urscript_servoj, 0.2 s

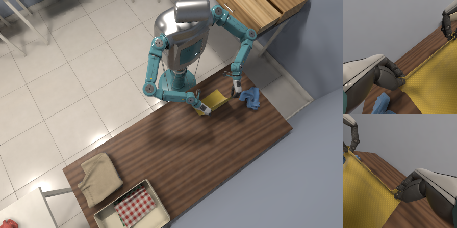R joints 76 48 -85 102 38 -38 64, 590 -149 151, 19 29 -94, 94 21 26, 0, tips 14 43 124, 21 49 125, 6 49 127. L joints 71 38 -76 102 31 -52 66, 587 86 157, 20 -25 -95, -95 19 -25, 0, tips 15 -43 123, 21 -53 125, 5 -50 123. Torso joints 306. Base. Camera 783 -613 1487, -24 16 -96, 55 83 0
servoj([1.3303, 0.8417, -1.4788, 1.7731, 0.6551, -0.6701, 1.1187]) # right
rq_move(255) # right
set_thumb([0.014, 0.043, 0.124]) # right
set_index([0.021, 0.049, 0.125]) # right
set_middle([0.006, 0.049, 0.127]) # right
servoj([1.2378, 0.6559, -1.3337, 1.7818, 0.5374, -0.9117, 1.1527]) # left
rq_move(255) # left
set_thumb([0.015, -0.043, 0.123]) # left
set_index([0.021, -0.053, 0.125]) # left
set_middle([0.005, -0.050, 0.123]) # left
set_torso([0.306])
set_base([0.000, 0.000, 0.0000])

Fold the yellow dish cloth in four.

servoj([1.3154, 0.8017, -1.4746, 1.6848, 0.6396, -0.6225, 1.1021]) # right
set_thumb([0.019, 0.075, 0.108]) # right
set_index([0.018, 0.027, 0.114]) # right
set_middle([0.005, 0.037, 0.119]) # right
servoj([1.2285, 0.6240, -1.3327, 1.6940, 0.5175, -0.8511, 1.1280]) # left
set_thumb([0.019, -0.070, 0.110]) # left
set_index([0.019, -0.034, 0.116]) # left
set_middle([0.005, -0.043, 0.120]) # left
